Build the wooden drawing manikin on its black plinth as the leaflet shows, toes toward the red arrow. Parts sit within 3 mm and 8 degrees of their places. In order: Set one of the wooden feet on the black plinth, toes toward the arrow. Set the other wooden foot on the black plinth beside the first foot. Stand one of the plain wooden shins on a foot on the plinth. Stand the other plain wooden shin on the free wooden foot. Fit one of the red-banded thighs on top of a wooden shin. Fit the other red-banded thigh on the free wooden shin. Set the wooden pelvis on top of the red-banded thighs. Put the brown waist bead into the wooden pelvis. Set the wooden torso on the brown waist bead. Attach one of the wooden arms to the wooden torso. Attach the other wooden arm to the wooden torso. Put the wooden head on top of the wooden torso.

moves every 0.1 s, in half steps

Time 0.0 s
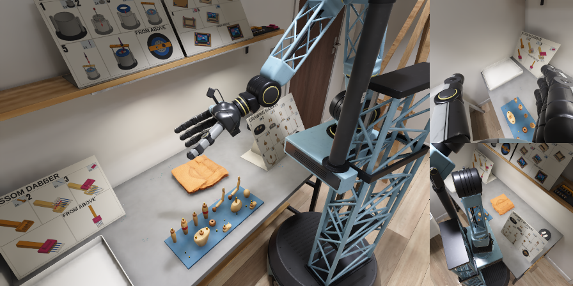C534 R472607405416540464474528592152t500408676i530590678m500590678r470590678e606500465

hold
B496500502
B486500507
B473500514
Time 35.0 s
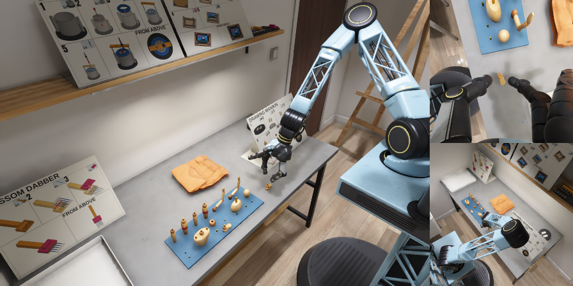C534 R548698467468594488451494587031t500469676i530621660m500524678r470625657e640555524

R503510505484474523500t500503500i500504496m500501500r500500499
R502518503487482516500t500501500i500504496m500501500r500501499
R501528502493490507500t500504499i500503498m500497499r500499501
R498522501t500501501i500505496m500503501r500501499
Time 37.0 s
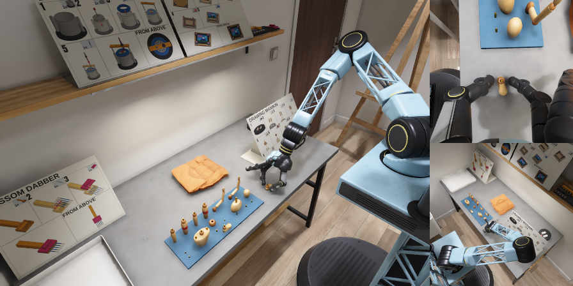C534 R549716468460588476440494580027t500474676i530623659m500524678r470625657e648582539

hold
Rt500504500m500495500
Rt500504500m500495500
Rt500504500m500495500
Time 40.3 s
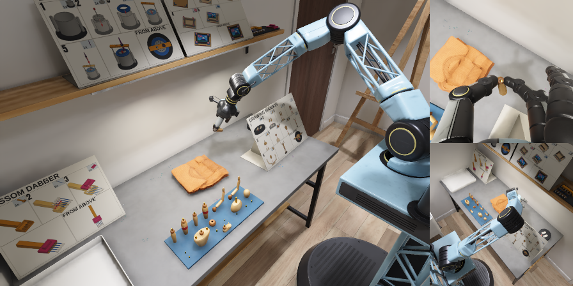C534 R489671536459588522538495592009t500482675i530599675m500514678r470595676e619552517

R523510606502538499500e488502496
R535516602502538499500
R545522596503540500500
R553526590503540500500
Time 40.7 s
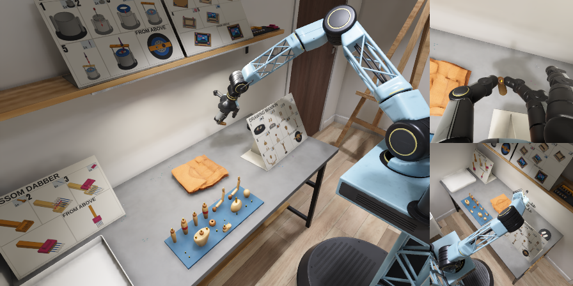C534 R496674558467588533562495578009t500482675i530599675m500514678r470595676e617553517

R561530587503538500500
R566532581500538500500
R568534579500540500500
R568534577502540499500
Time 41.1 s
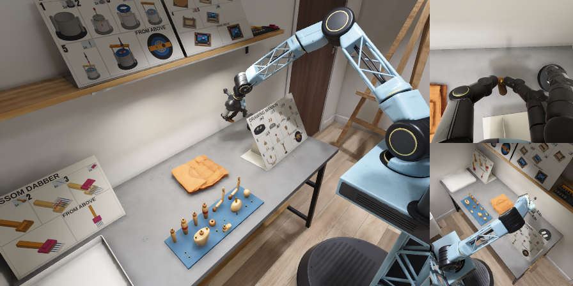C534 R509680576477588541582495557009t500482675i530599675m500514678r470595676e618555519

R568536577502538499500
R567534578502538499500
R568534579502538499500
R567534578502538499500
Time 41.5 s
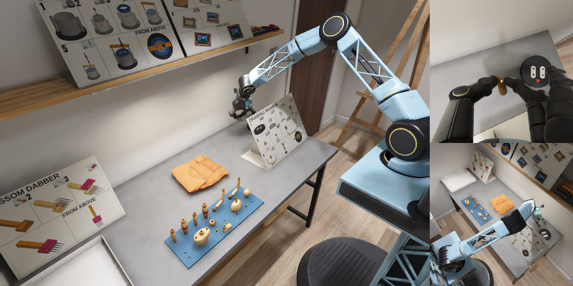C534 R524688593489588546595495532009t500482675i530599675m500514678r470595676e617560522

R568534577502536499500
R567534578502532499500
R567534578500520500500
R566532576500508500500
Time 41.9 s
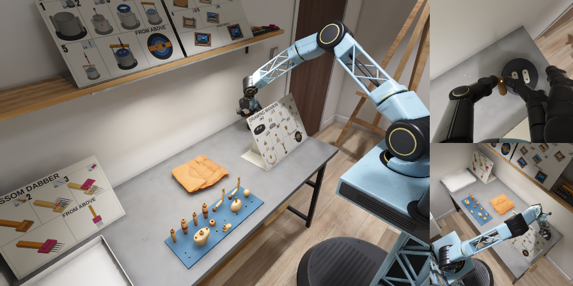C534 R538695610500588547599495511009t500482675i530599675m500514678r470595676e619568527

R563530568
R553526558502500499500
R541520545
R530514535
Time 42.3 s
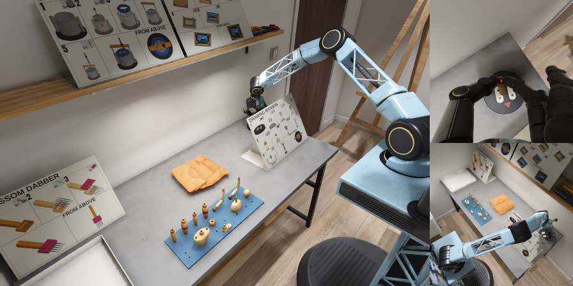C534 R549701622501588547599494510009t500482675i530599675m500514678r470595676e625574532

R519508521
hold
R500498500
hold
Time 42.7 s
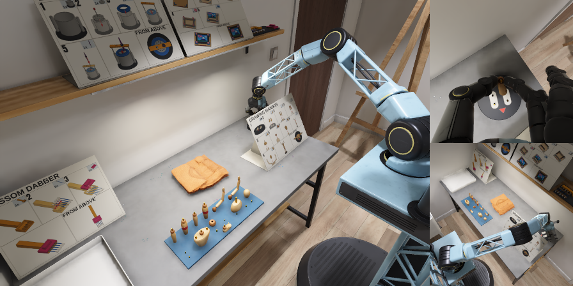C534 R552702625500588547599494510009t500482675i530599675m500514678r470595676e627576533

hold
R506502488
R516506474
R523510467498498501500
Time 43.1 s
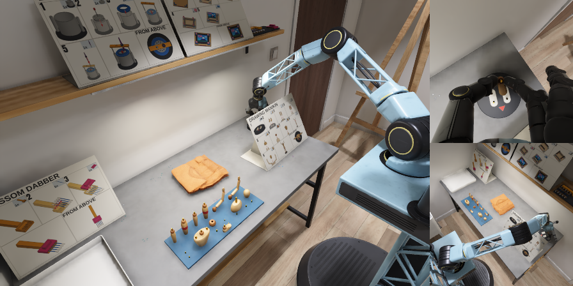C534 R553702623501588547599494510009t500482675i530599675m500514678r470595676e627574532

R525512466
R520516473
R510516483
R504514492497500500500
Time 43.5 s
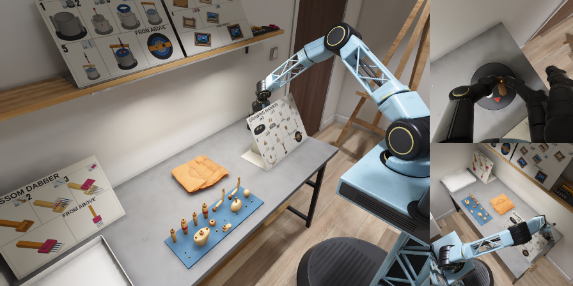C534 R557705617499588547599495511009t500482675i530599675m500514678r470595676e629571532

hold
hold
hold
hold
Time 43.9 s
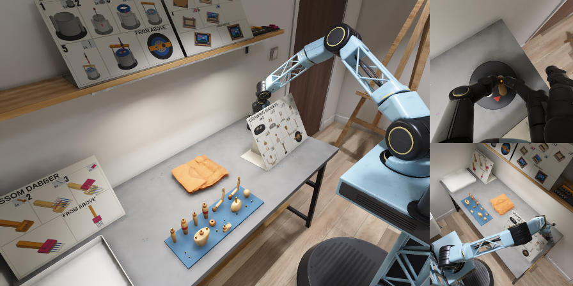C534 R557706617500589546599495511009t500482675i530599675m500514678r470595676e629571532

R500504500
R500508500
R500510500
R500508500
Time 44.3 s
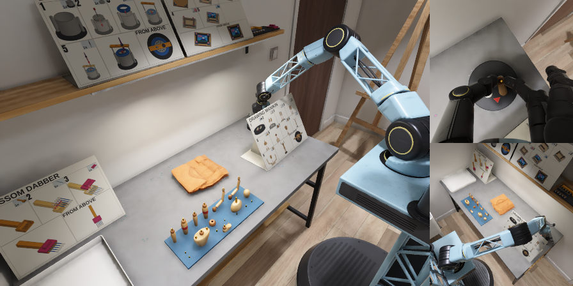C534 R557708617500589546599495511009t500482675i530599675m500514678r470595676e629572532

R500508500
R500510500
R500512500
R499512498
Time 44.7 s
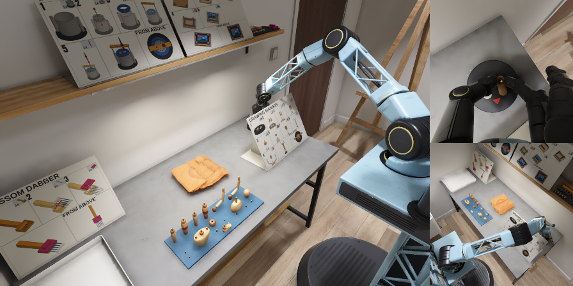C534 R557710617500589546599495511009t500482675i530599675m500514678r470595676e629574533

R499508498
R500500500
R500500500
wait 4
Rt500513495i500499500m500480491
R499500498t500506498m500491497
Rt500499500i500501500m500499500
Ri500501500m500501500
Rt500499500
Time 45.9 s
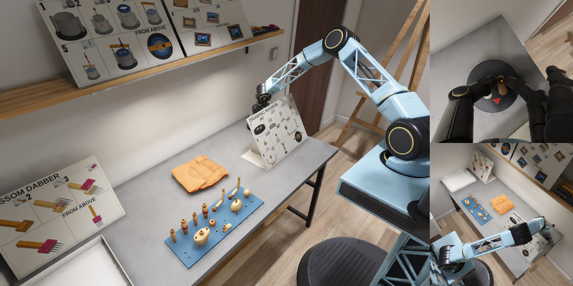C534 R557710617500589546599495511012t500480676i530599675m500516679r470595676e628574533

Rt500499500
Rt500498500m500501499
Rt500495500m500504499
hold
